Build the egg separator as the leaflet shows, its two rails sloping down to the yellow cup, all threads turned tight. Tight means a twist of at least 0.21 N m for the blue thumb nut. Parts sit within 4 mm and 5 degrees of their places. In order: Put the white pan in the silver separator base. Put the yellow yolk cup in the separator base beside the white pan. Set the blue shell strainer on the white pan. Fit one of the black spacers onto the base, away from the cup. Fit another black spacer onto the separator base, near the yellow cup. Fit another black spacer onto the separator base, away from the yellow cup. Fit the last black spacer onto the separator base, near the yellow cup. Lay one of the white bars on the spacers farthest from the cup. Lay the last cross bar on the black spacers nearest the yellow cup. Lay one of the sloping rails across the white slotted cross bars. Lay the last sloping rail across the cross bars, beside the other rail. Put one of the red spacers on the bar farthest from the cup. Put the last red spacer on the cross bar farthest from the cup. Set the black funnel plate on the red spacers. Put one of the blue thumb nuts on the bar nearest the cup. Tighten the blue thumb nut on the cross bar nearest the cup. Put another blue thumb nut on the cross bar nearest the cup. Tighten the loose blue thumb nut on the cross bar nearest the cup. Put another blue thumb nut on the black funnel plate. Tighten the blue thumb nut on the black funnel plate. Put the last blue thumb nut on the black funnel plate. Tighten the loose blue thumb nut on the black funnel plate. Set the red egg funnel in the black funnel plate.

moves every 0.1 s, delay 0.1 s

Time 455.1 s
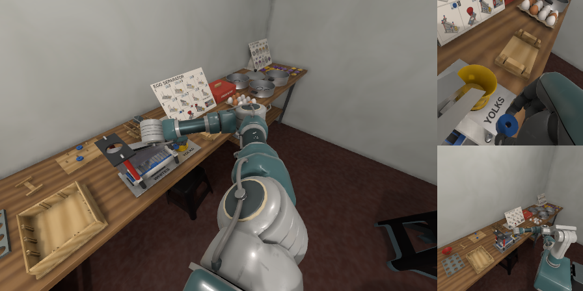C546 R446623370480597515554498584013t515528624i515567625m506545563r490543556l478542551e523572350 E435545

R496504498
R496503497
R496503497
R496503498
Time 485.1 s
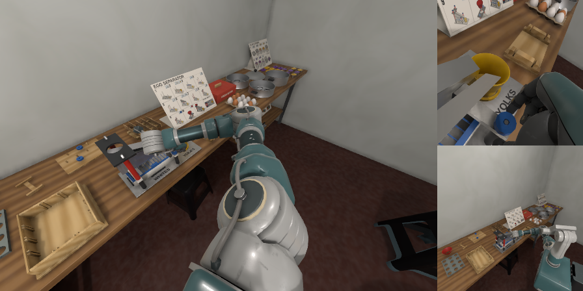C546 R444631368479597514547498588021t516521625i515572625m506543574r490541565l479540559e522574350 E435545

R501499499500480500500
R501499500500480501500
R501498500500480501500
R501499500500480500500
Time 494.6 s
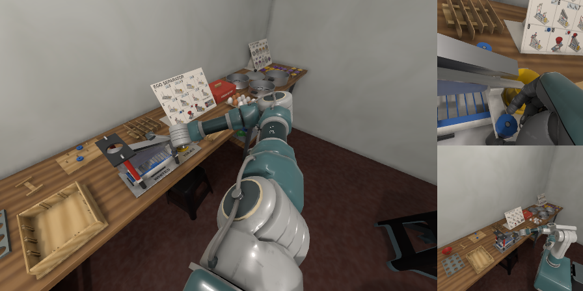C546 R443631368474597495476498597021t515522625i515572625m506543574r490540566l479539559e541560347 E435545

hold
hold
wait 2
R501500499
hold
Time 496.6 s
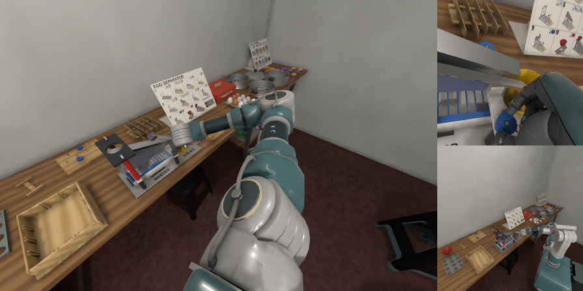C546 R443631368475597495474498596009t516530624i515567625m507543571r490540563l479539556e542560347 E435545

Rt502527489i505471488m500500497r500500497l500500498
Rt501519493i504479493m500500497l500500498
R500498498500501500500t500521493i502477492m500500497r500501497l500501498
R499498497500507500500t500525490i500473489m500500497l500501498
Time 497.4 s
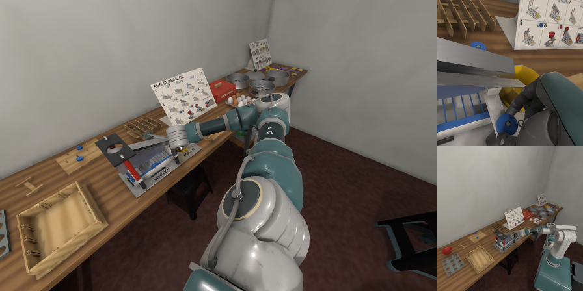C546 R443631368474597499490498599010t513530623i515567625m507544564r490541557l478541552e539563348 E435545

R502499496500520500500r500501499
R502499496500521500500r500502499
R502499496500520499500
R503499496500513499500t514535483
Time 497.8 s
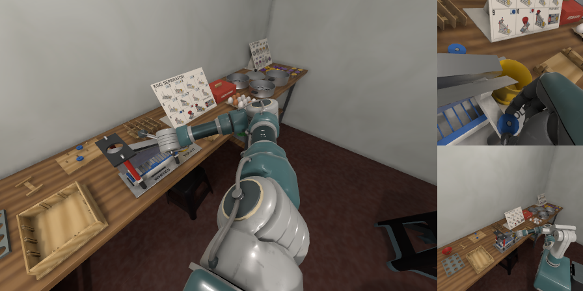C546 R443631368474596506517499599008t508532623i516567625m507545563r490542556l478542551e533568349 E435545

hold
Rt518534484
hold
Rt518535483
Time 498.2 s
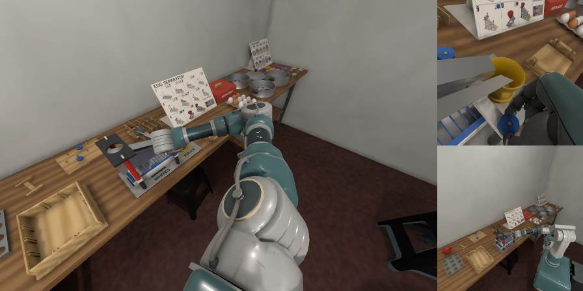C546 R443631368475596509527499596008t507533622i516567625m507545563r490543556l478542551e530570349 E435545

R501499498500500500500
Rt518535482
hold
R501499498
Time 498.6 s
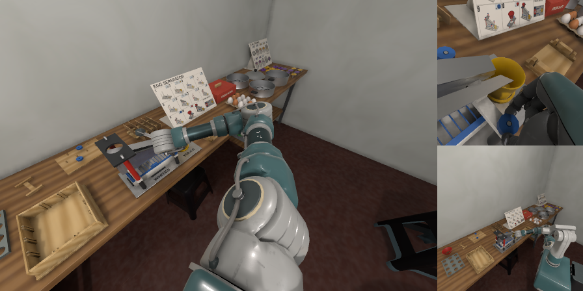C546 R443631368475596508526499596008t508532623i516567625m507545563r490543556l478542551e529570349 E435545

R500499499500500500500t519536482
hold
hold
hold
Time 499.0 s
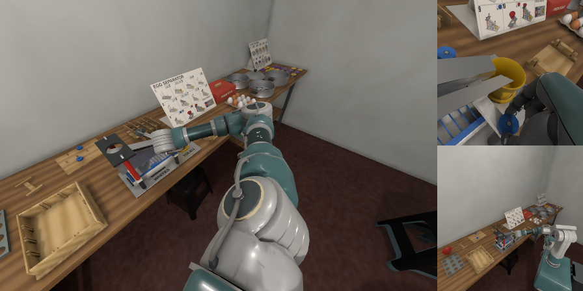C546 R442631368474596508525499597008t509532623i516567625m507545563r490543556l478542551e529570349 E435545

Rt515527489i504472489
Rt505508498i501491498
Rt499499500i497501500
Rt498498500i494502500
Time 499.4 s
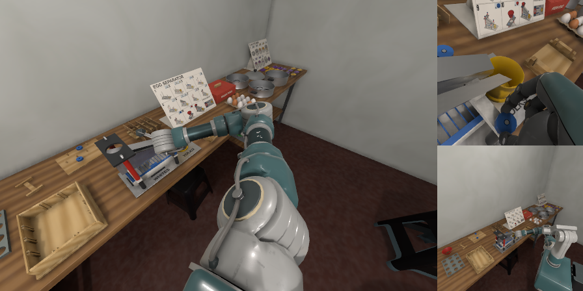C546 R442631368475596508526499597009t510532623i521568626m507545563r490543556l478542551e529570349 E435545

Rt500498500i498502500
Rt501498500i499502500
Rt502492500i499506499m500499502r500499502l500499501
Rt504490501i499507500m500499506r500498504l500498504
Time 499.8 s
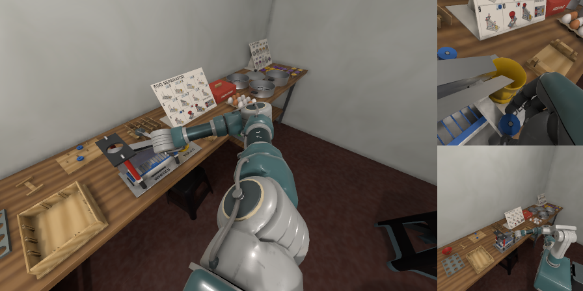C546 R442631368475596508526499596014t509528623i517571626m507545563r490543556l478542551e529570349 E435545

Rt505492501i499505500m500498507r500497505l500499503
Rt504496501i499500500m500499507r500499506l501499505
Rm500500505r500500504
Rm500501504r500501503l500500503
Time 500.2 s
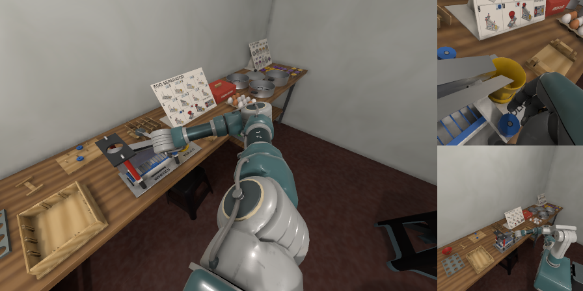C546 R442631368475596508526499596025t514519624i515576625m507543571r490541562l478540556e529570349 E435545

R501499498t501500500i500499500r500500502l500500502
R503497497500501499500
R505492496500502499500r500499501
R507479496r500499501l501500501
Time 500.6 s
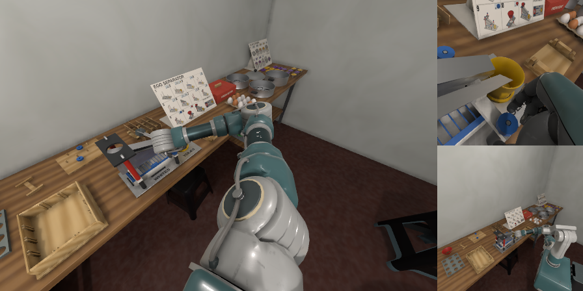C546 R443630368475597508527499596025t515519624i515575625m507543574r490541565l478540558e529570349 E435545

R508466496
R507458496
R505460496
R503475497
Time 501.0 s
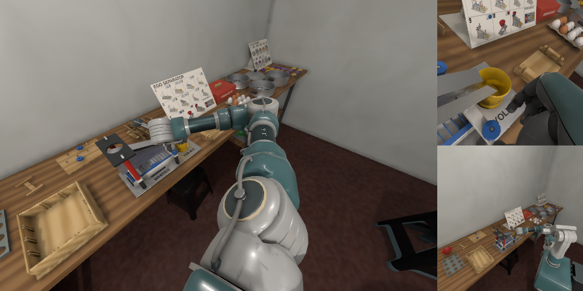C546 R446617367475597509528498596025t515519624i515575625m507543574r490540566l479540559e532566349 E435545

hold
hold
hold
hold
R491489513500498500500t500498500i500502500
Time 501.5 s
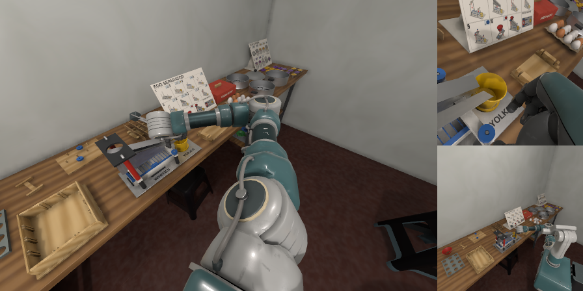C546 R446613367476597509528498596025t515519624i515575625m507543574r490540566l479540559e533564349 E435545

R481480528500495500500
R475474538500494500500
R475475537500494500500
R476475536500494501500
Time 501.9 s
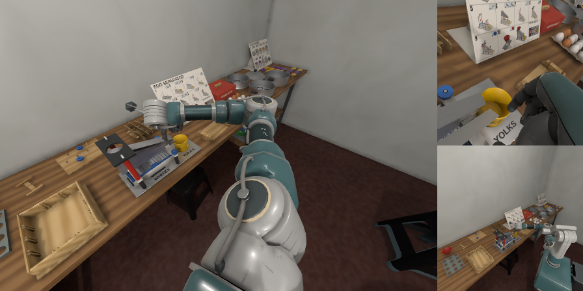C546 R440607376476597507523499597027t515517624i515576625m507544574r490540566l479540559e529565350 E435545

R476475536500493501500
R476475536500493501500
R476474536500493501500
R476474536500494501500
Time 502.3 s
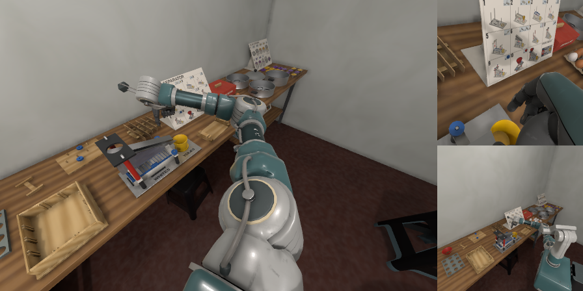C546 R430597391475597504514500599028t515517624i515576625m507544574r490540566l479540559e520566351 E435545

R476475536501494500500
R475475536501493500500
R475475536501493501500
R476474536501494501500
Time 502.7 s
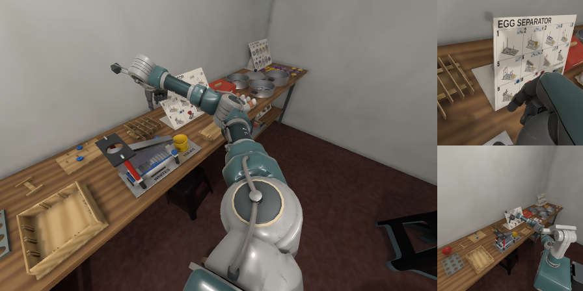C546 R420588407475597501505500600028t515517624i515576625m507544574r490540566l479540559e506565351 E435545

R478476534501494501500
R486484521
R495493507
hold
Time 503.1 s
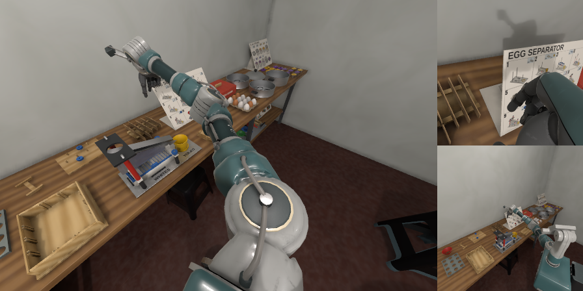C546 R411579420474597498497501600028t515517624i515576625m507544574r490540566l479540559e490558349 E435545

hold
hold
R500500498500500500500
hold
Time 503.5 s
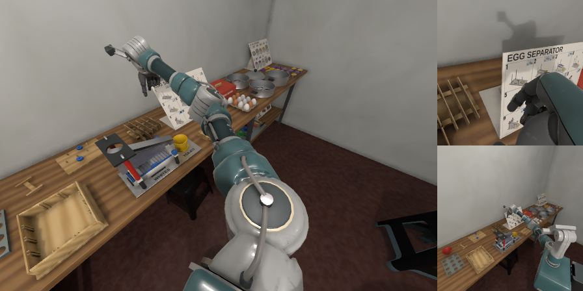C546 R411579420474597500497500600028t515517624i515576625m507544574r490540566l479540559e490558349 E435545

B503504500
B508510499
B515518499
B522526500
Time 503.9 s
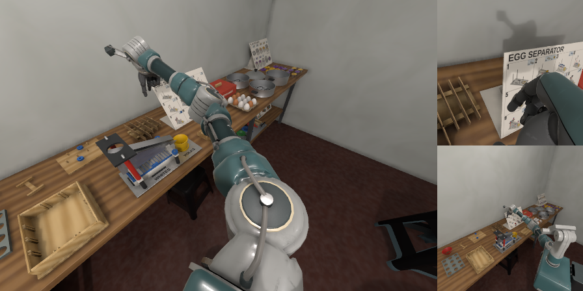C546 R411579420474596499497500600028t515517624i515576625m507544574r490540566l479540559e488558348 E435545

R498499497 B528533501
B532540500
B536545499
B540549499
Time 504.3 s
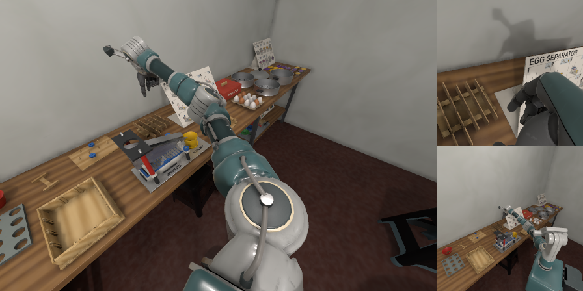C546 R410579420474597499497500600028t515517624i515576625m507544574r490540566l479540559e489558348 E435545

B544552499
B546555500
B547558499
B547558499
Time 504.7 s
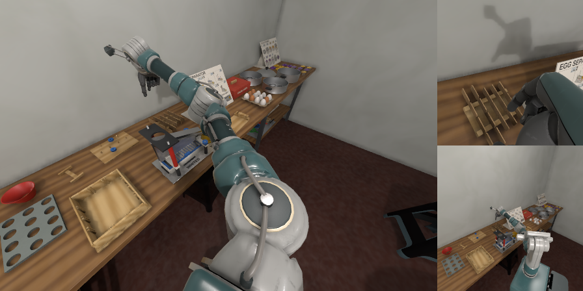C546 R411579420474597499497500600028t515517624i515576625m507544574r490540566l479540559e489558348 E435545

B547557499
B546555500
B544553500
B540549499
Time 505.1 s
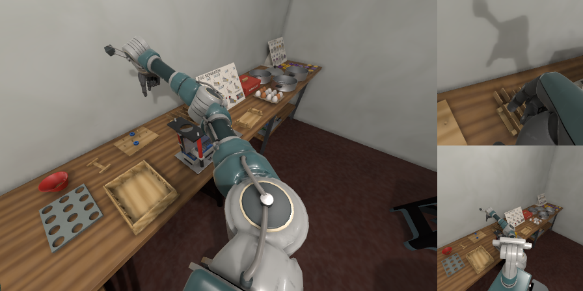C546 R411579420474597499497500600028t515517624i515576625m507544574r490540566l479540559e490558349 E435545

B536545499
B532539499
B527533500
B522526500
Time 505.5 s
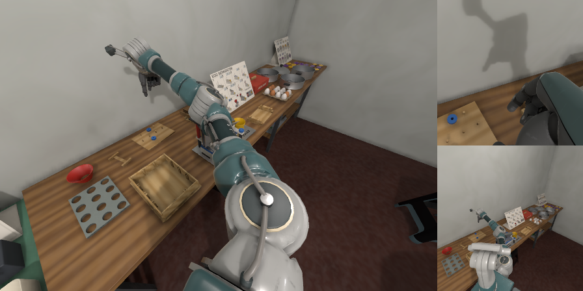C546 R412579421474597499497500600028t515517624i515576625m507544574r490540566l479540559e490558349 E435545

B515519500
B509511499
hold
hold
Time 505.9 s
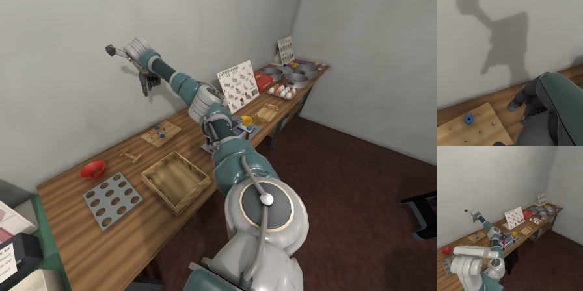C545 R412579421474597499497500600028t515517624i515576625m507544574r490540566l479540559e491558349 E435545

hold
hold
hold
hold
